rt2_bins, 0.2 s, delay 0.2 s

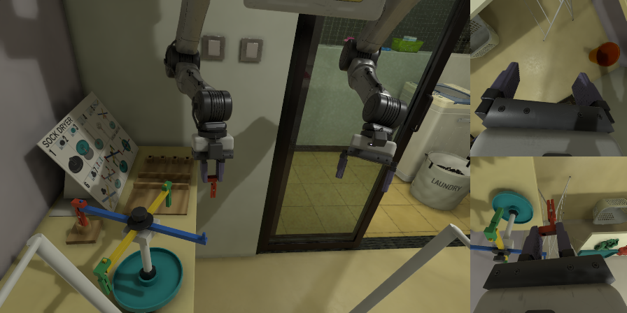R 245 -167 243, 25 8 -97, -43 90 -3, 27. L 196 198 274, 48 -12 -87, -42 -90 -11, 94. Base. Camera 777 -31 645, -84 -13 -53, -20 98 8

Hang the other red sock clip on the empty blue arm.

0 161 140 134 130 123 99 206 128 128 128 128 128 128 0 128 128 128
